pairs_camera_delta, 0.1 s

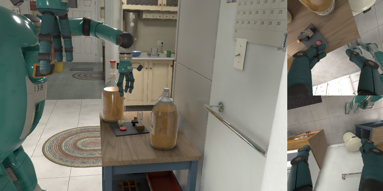R -177 -72 530, -3 96 27, -6 -27 96, 126, tips 0 -75 146, 12 74 147, -12 74 147. L -86 -20 1223, -3 96 28, -37 25 -89, 50, tips 0 36 145, 12 -31 146, -12 -31 146. Base. Camera 1238, 3 -96 -28

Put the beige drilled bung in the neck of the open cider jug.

R: position x=+0 y=+0 z=+0 | L: position x=-8 y=+22 z=+50 rotation rx=-0.2 ry=+5.6 rz=+1.5 grip=-5 thumb thumb_x=+0 thumb_y=-6 thumb_z=+0 index index_x=+0 index_y=+2 index_z=+0 middle middle_x=+0 middle_y=+2 middle_z=+0
